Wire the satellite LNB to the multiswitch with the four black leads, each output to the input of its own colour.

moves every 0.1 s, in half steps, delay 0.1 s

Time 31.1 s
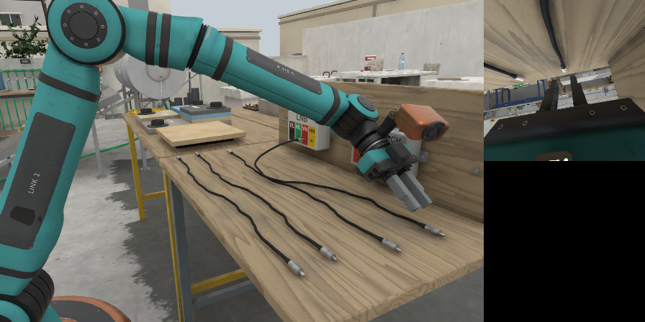C517 R582572388535562430589500545023

R503530494
R499518498
R497510499
R498504501
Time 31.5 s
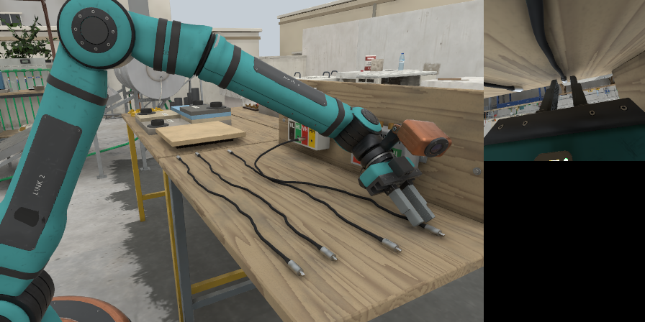C517 R583577387535562429590500545023

hold
R499500498502500499477
R499498498
hold
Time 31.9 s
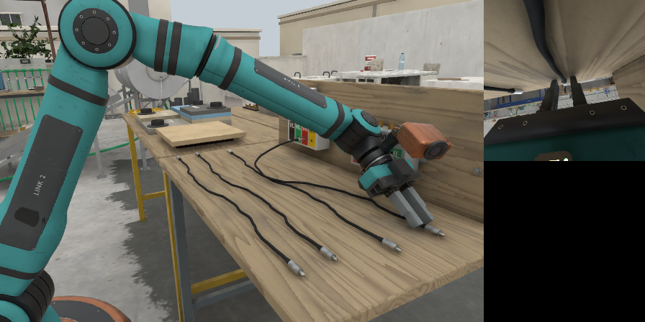C517 R583578387535562430590500545007

hold
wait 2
R493470499
R486442499501498502500
R476412506507488505500
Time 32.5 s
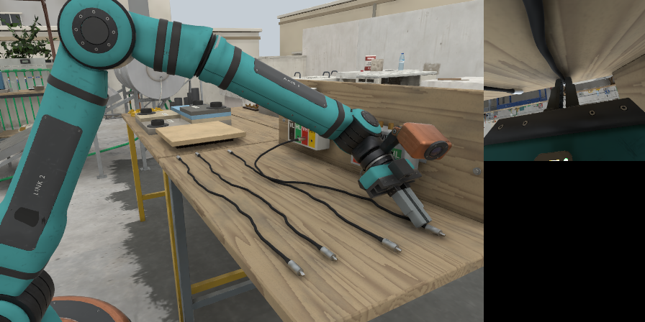C517 R583576387535562430590500545006

R469406515515480508500
R467422527522472511500
R469448535524468514500
R474472539524464519500
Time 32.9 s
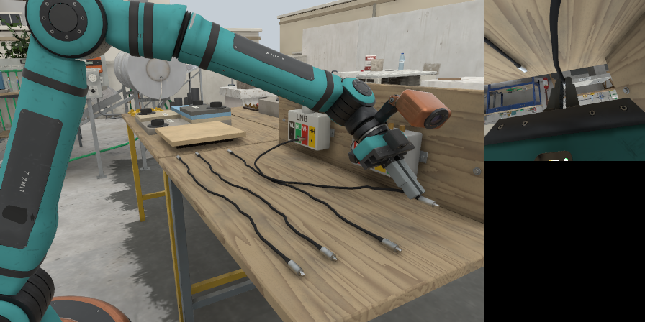C517 R577561390540570441583500556006

R476486540524464519500
R476492543522462520500
R475494546519462519500
R474496548516460516500
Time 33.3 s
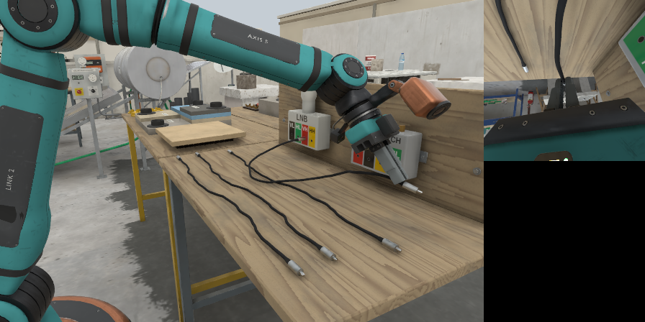C517 R573559398541582461568501573006

R473496551513458516500
R470494553509456513500
R471494555507456510500
R469496556503456505500
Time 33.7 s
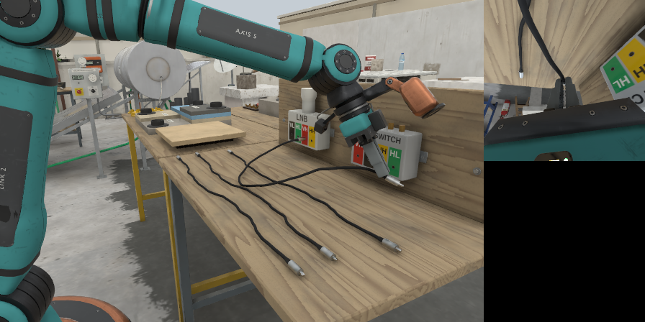C517 R569559407541588478546501589006

R469494556502454499500
R468494554499454494500
R470494553499454489500
R469492551499456485500
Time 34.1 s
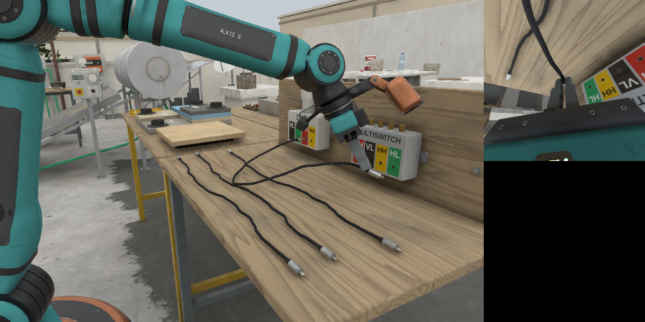C517 R563558417547588490520501598006

R471492552499458482500
R470492550502460478500
R473494547503462476500
R474494544504462473500
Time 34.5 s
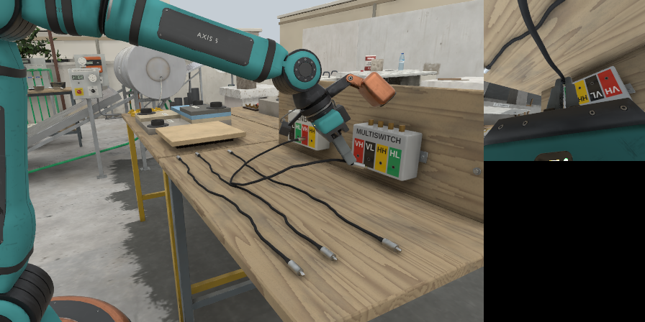C517 R558557426557582503493501600006

R477494545505464472500
R482496546508464473500
R492500548511466474500
R514510547510472476500
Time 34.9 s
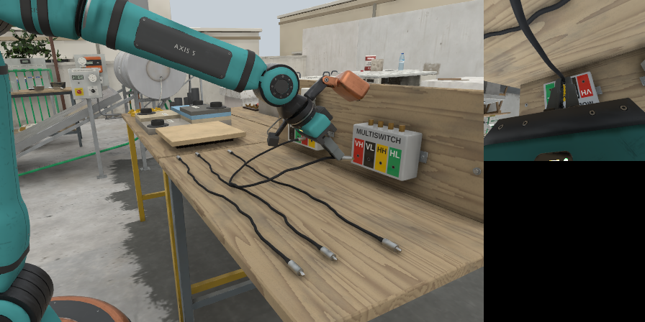C517 R555557435568571520471501596006

R536520549507478480500
R540522540505486488500
R527514524
R512502509501496497500
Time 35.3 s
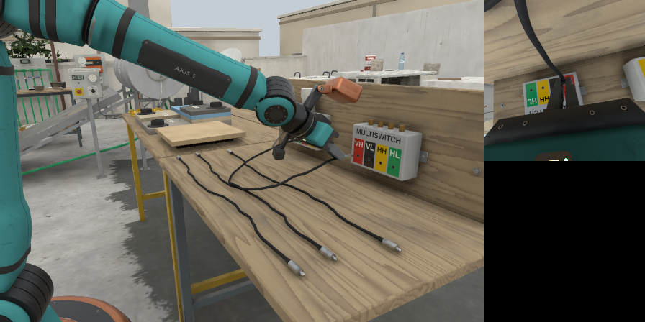C517 R560561443571562532459500591006

R504498503
hold
hold
hold
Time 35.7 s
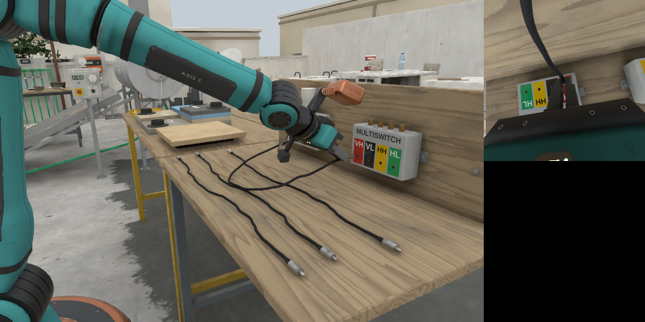C517 R561561443572562533458501591006

hold
R500496500500498500500
R504496503501494502500
R508496502
R509498504
R511498503
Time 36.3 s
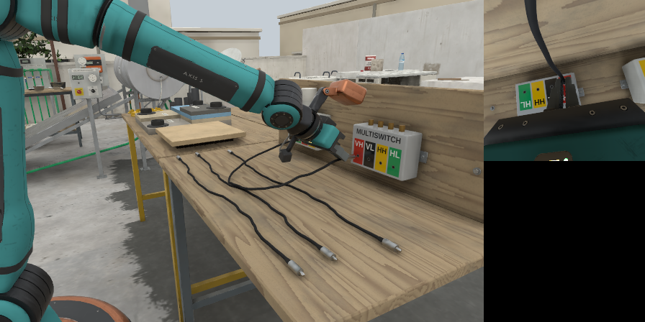C517 R562561444570562535456500590006

R510496506
R512496505
R513496507501500497500
R515496508
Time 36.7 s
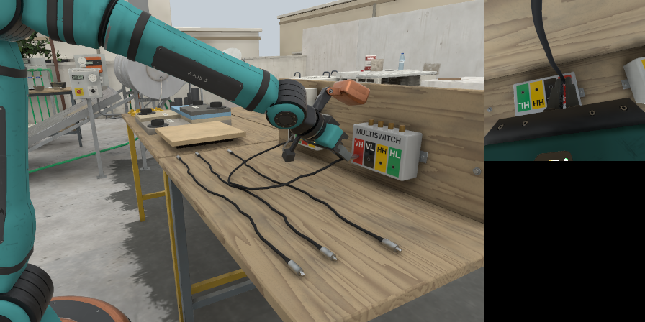C517 R564561444570563535456500590006

R518496508
R516498509
hold
hold
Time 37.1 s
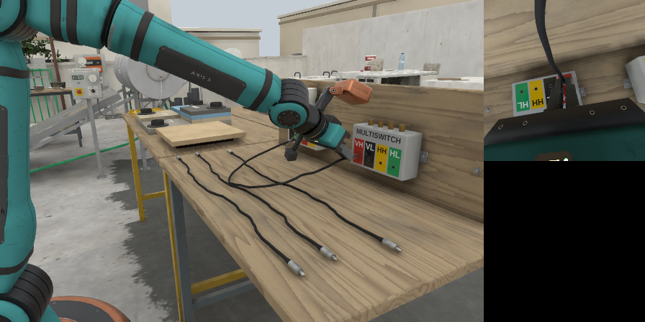C517 R565561445570563535456500590006

hold
R502498504
R496498500
R493498499
hold
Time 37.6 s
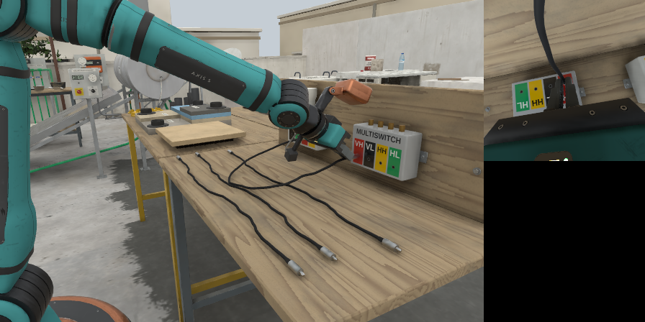C517 R565561445571562535456500590006

hold
hold
R496498500501498502517
R498496501
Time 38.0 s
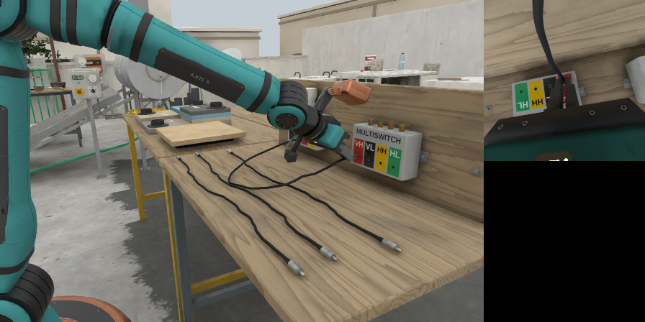C517 R565561445571561535456500590009

R497494499
R494488497
R483474489498502501500
R471458480499506503500
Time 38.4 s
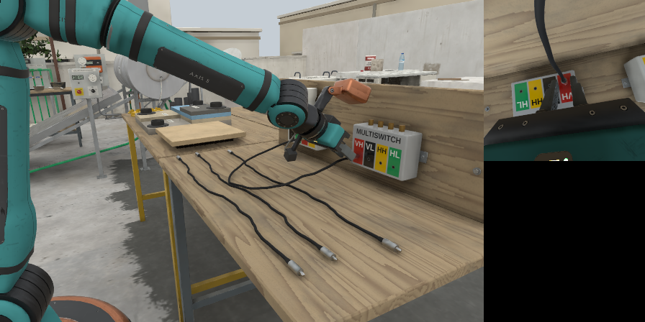C517 R564560444570562535456500590023

R465450465498516505500
R464452451498526508500
R470464446496536509500
R479478445495540512500
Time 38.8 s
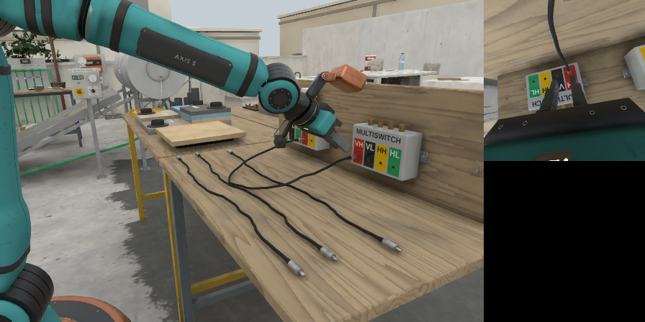C517 R558552437572565525468499595023

R488490445495544512500
R494498444497544511500
R497502445499546510500
R495504446499546510500
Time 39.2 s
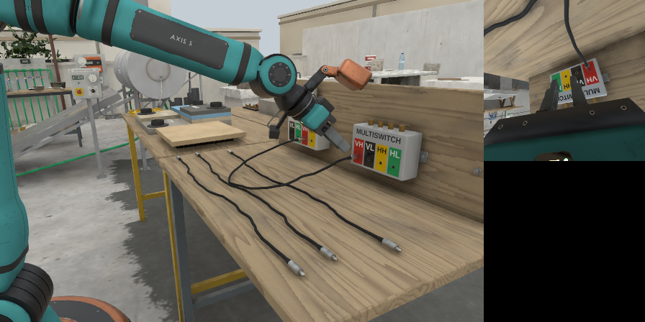C517 R557551427571571504494499600023

R496506447499546507500
R495506446499546507500
R495506446500546504500
R494506444499546503500
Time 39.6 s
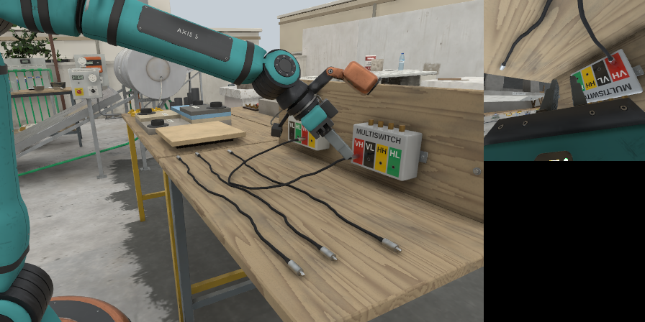C517 R556552418566574485523500597023

R494506444498546501500
R495504446497546499500
R495504446496546497500
R494504447495546496500
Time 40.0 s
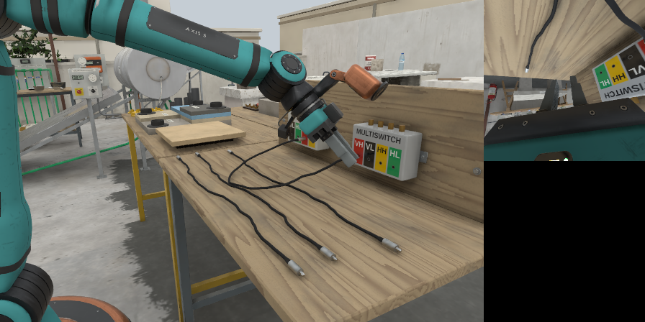C517 R556554408559574466549500587023

R494506447494546494500
R494506447493546492500
R494506447492546493500
R494508447491546491500
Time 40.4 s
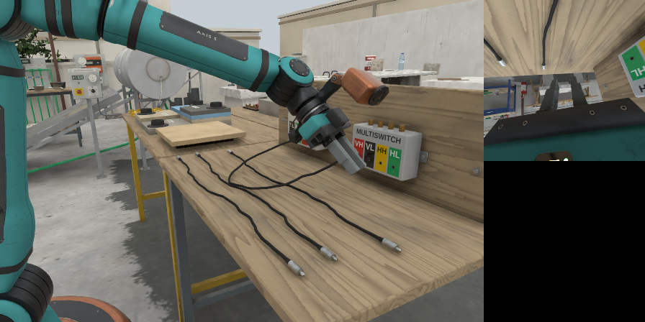C517 R555555398550570448572500570023

R496514443489544492500
R500524434487544493500
R506540428488538495500
R513554427492528498500
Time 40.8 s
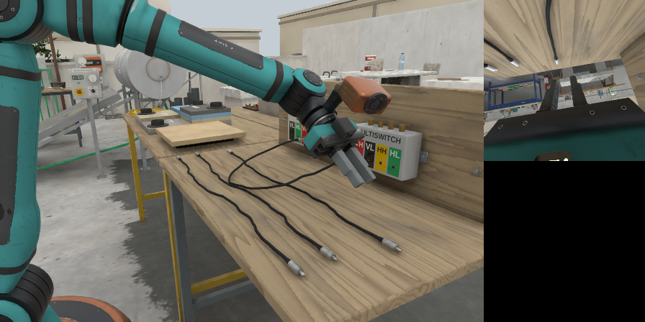C517 R555559387537564432588500548023

R511550441495518498500
R508534464
R501514486
R500504496
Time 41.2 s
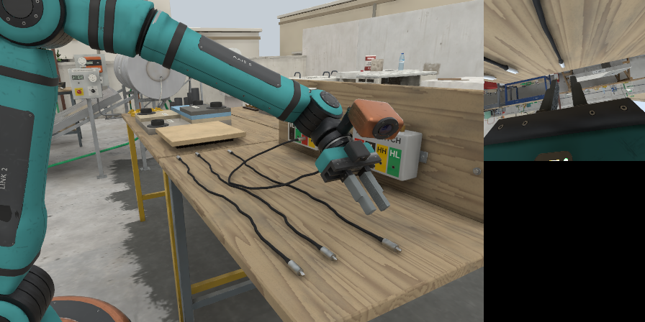C517 R557567379532562428591501541023

hold
hold
R499498498
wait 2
R499500498
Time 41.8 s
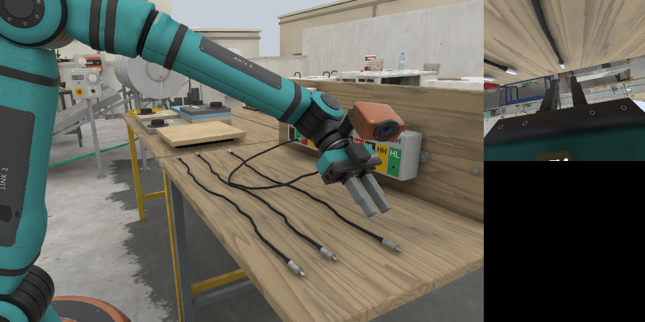C517 R557567379532562428591501541023

R500512496
R501526490502498499500
R502538487
R502542487501498497500
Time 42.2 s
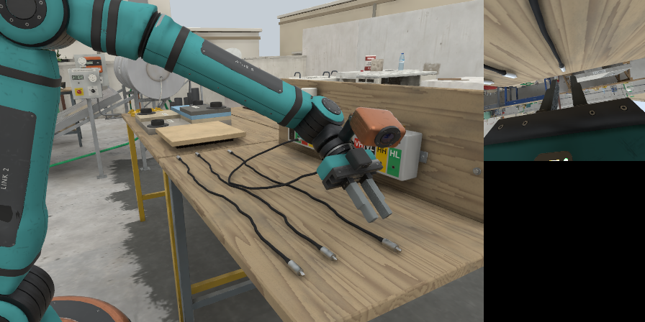C517 R558571377532562429591500542023

R501538490499498498500
R501530493
R500520496
R499512498
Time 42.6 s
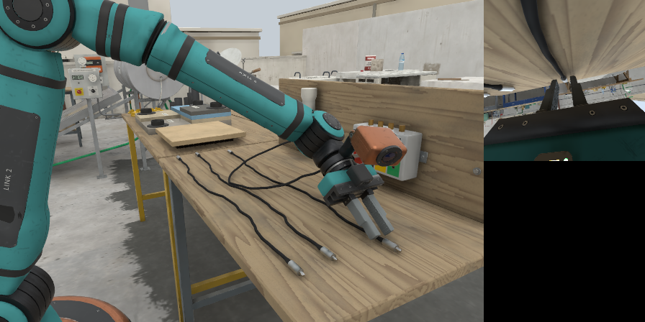C517 R558577376533562429591500542023

hold
hold
R497498499500500500477
hold
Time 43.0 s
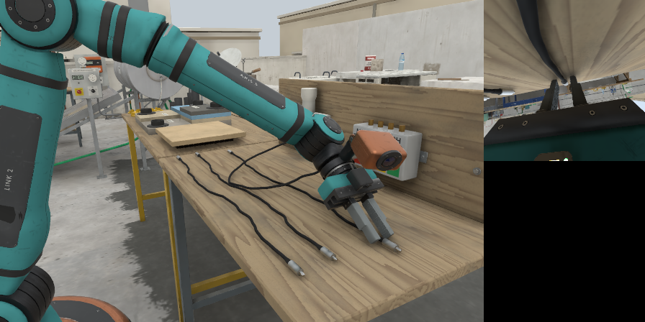C517 R558578376533562429591500542011

hold
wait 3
R498470501
R499442503503496501500
R502412508505486502500
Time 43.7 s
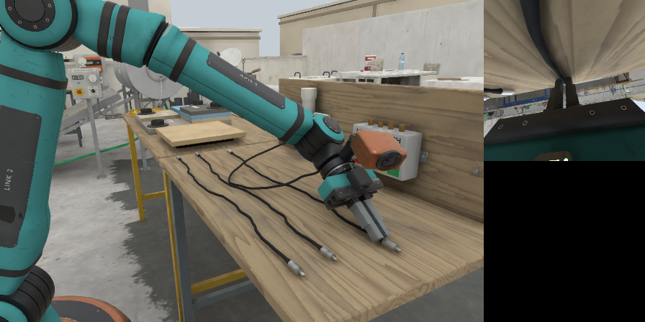C517 R559576376533562429590500543007

R503402514508474502500
R507414521509464504500
R508436523510460506500
R509460525511458508500
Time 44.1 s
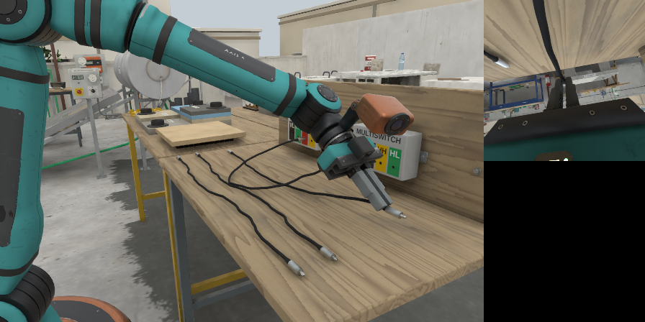C517 R559561379543566438582500557007

R507474526511456508500
R507482530508456507500
R507486533508456507500
R505488534506456506500
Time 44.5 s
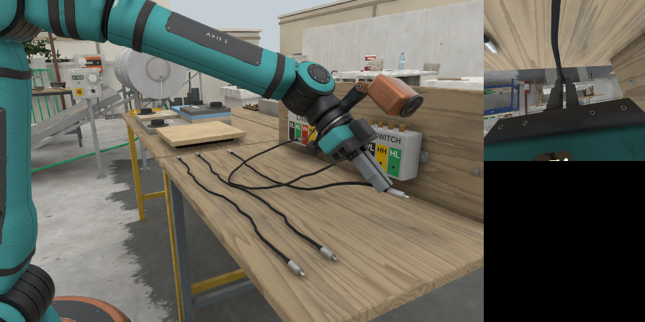C517 R561556384553571455564500577007

R504490537505454504500
R500490541503454501500
R500494546503454501500
R499496548502454499500
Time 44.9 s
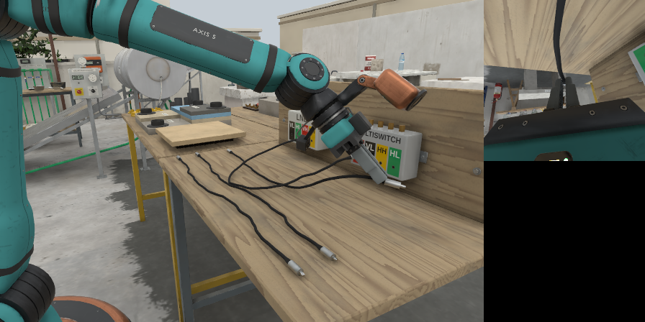C517 R562555391562574473540500592007

R497496549501454497500
R495494553499456494500
R493496554501456493500
R492500557500456491500
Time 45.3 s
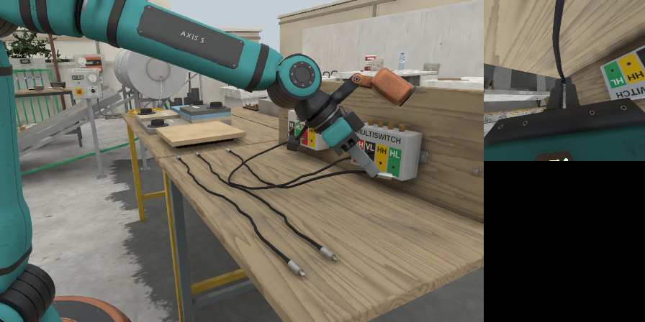C517 R562555400568573491513500599007

R492500557501456490500
R491500559501456490500
R492502561502456487500
R500506566504456486500
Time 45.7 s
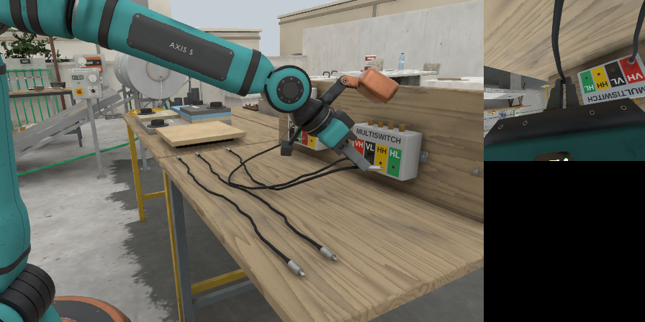C517 R561555410572569510486500599007

R510510568504458486500
R528520569504464491500
R545526562505472493500
R543524545
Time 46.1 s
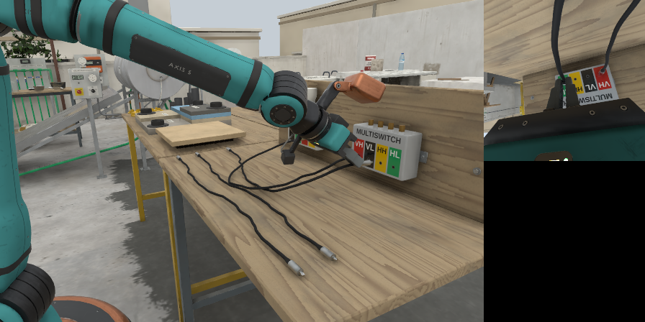C517 R563558422572563529463500593007

R530512525
R510502510
R502498504499498498500
hold
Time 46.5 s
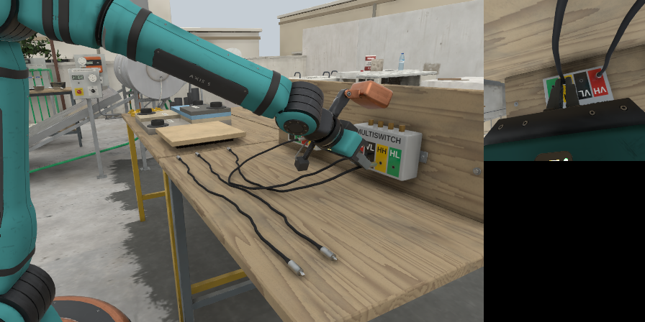C517 R569561427572562533459499591007

R500498500
hold
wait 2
R500498500
R503498501500496500500
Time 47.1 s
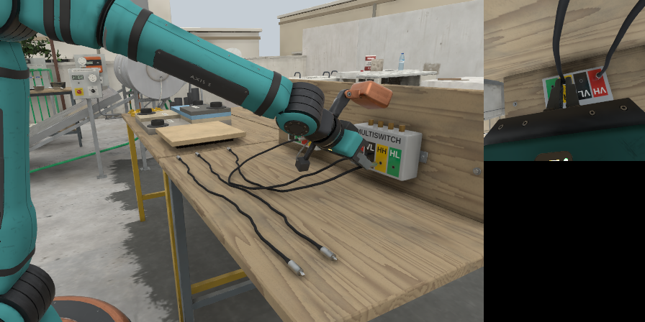C517 R569561427572561533458500591007

R506500503500494500500
R507500505
R507498505
R507496505
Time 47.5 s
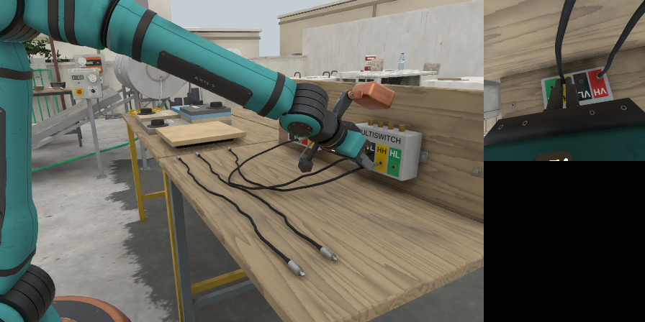C517 R571561428571562535456500590007

R509496504
R509496504
R510496506
R512496505
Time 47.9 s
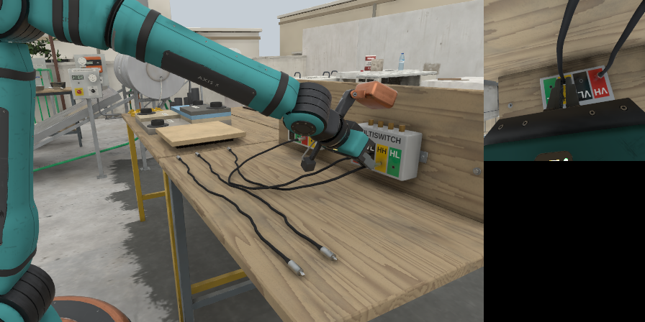C517 R572561428570562535455500589007

R513498507
R515498508
R515498508
hold
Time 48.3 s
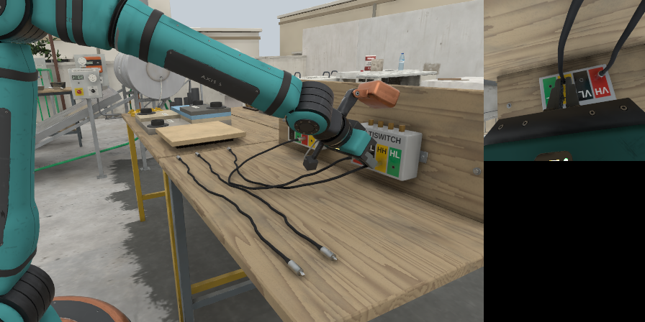C517 R573561429570562535455500590007

hold
R503498501
R496498500
R493498499
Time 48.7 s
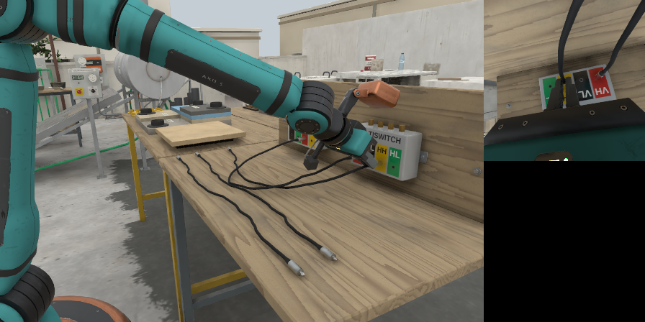C517 R573561429570562535455500590007

R492498498
hold
hold
R496498500501500502516
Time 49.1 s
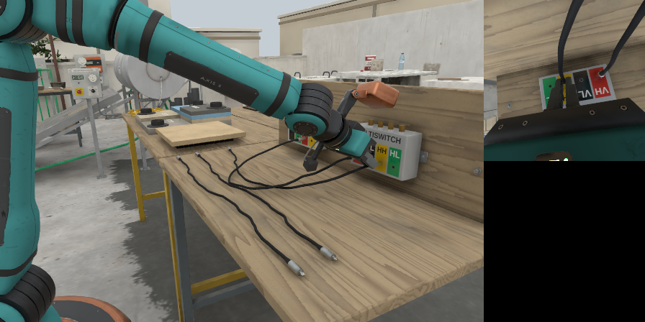C517 R573561429571561535456500590007

R498498501
R496494500
R493490499498498501500
R481474494
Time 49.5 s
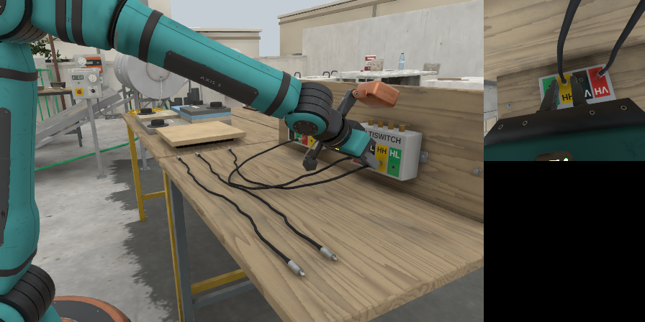C517 R573561429570562535456500590023

R464458497500496500500
R438444516500488500500
R416442541500476500500
R406460574500466500500
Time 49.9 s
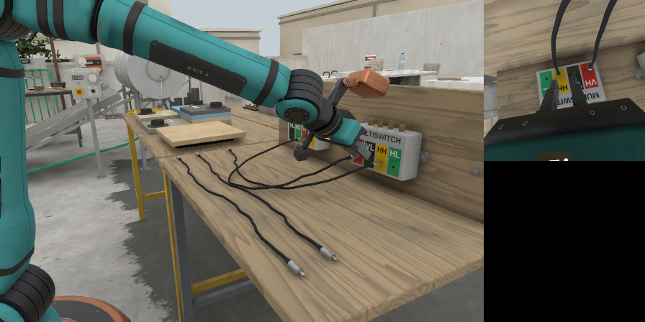C517 R563553431568562540449500586023

R408480595500458500500
R412498610501454502500
R413504616501452502500
R413506616503452501500
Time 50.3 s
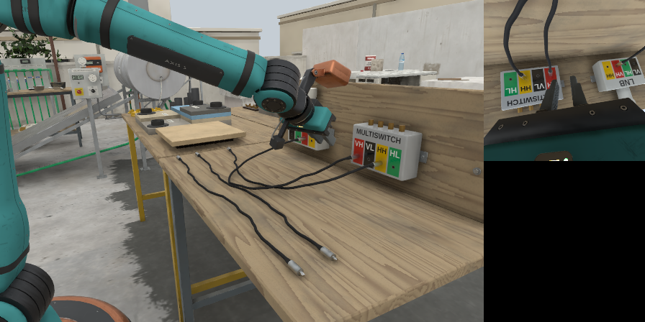C517 R547551449555562556429500570023

R413506616503452501500
R413506616503452501500
R413506616500452500500
R413506616500452500500
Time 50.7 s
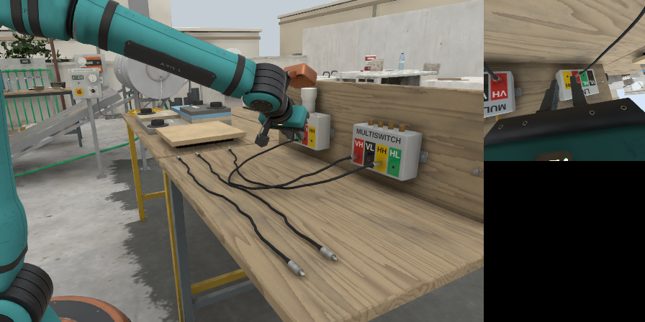C517 R532552470537562569412500547023

R412506614501452502500
R412504614503452501500
R414504613503454501500
R414506613503454501500
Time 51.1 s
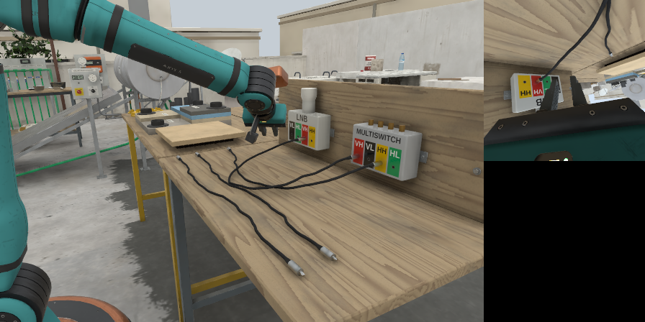C517 R516553491515562577402500520023

R414506613501454502500
R413506611501452502500
R414508610501454502500
R421520609501458502500
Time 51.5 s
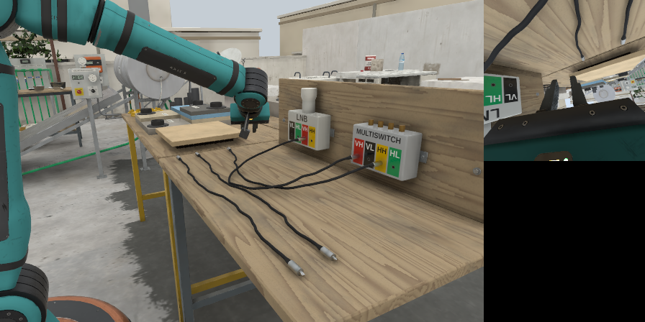C517 R501555511493562578400500492023

R429532607501464502500
R442546595503474501500
R457552580503484501500
R473542551
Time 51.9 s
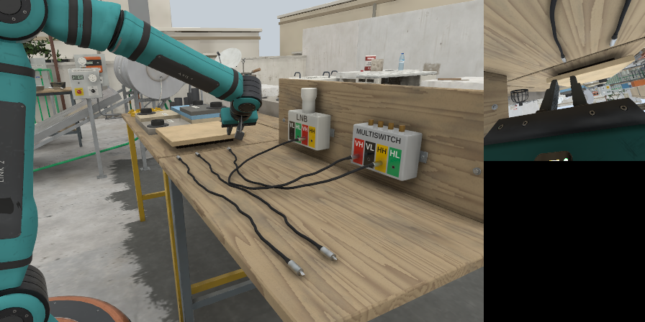C517 R490563528479562576403499474023

R488526527500496500500
R496510509
hold
hold
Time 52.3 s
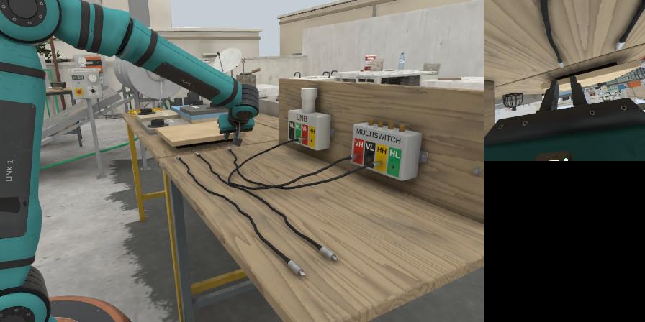C517 R489566532478562575404499473023

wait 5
R498498496
hold
hold
hold
R497510504502502499500
R497526511
R496540514502502499500
